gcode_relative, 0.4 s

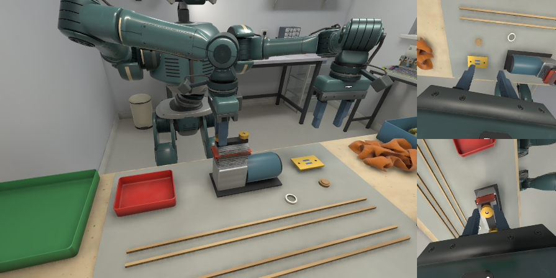R 453 25 993, 0 1 -100, -100 4 0, 31. L 485 313 1017, 0 1 -100, -14 -99 -1, 50. Base. Camera 869 -106 1279, -81 19 -56, 23 97 0

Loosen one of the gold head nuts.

T1 G91 G1 X0.0 Y0.2 Z0.5 A0.0 B-0.1 C-0.4 S14.1
